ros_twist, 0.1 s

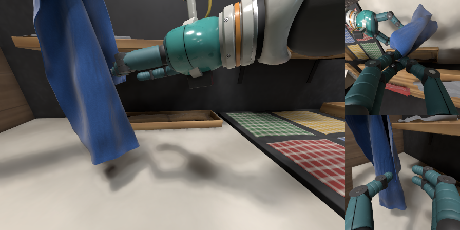R 424 43 247, 51 83 -21, 85 -53 0, 35, tips 0 -27 145, 12 26 146, -12 26 146. L 423 110 399, 20 -37 -91, 31 90 -30, 0, tips 0 5 146, 12 -7 148, -12 0 147. Base. Head -5 22. Camera 201 -8 250, 92 -8 -38, -9 -100 0

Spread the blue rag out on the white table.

right_twist: {linear: {x: 0.024, y: 0.037, z: -0.001}, angular: {x: 0.00, y: 0.00, z: 0.00}}
right_gripper: {position: 0.036}
right_thumb: {thumb_x: 0.000, thumb_y: 0.000, thumb_z: 0.000}
right_index: {index_x: 0.000, index_y: 0.000, index_z: 0.000}
right_middle: {middle_x: 0.000, middle_y: 0.000, middle_z: 0.000}
left_twist: {linear: {x: 0.000, y: 0.000, z: 0.000}, angular: {x: 0.00, y: 0.00, z: 0.00}}
left_gripper: {position: 0.000}
left_thumb: {thumb_x: 0.000, thumb_y: 0.000, thumb_z: 0.000}
left_index: {index_x: 0.000, index_y: 0.000, index_z: 0.000}
left_middle: {middle_x: 0.000, middle_y: 0.000, middle_z: 0.000}
cmd_vel: {linear: {x: 0.000, y: 0.000}, angular: {z: 0.00}}
head: {pan: 0.00, tilt: 0.00}
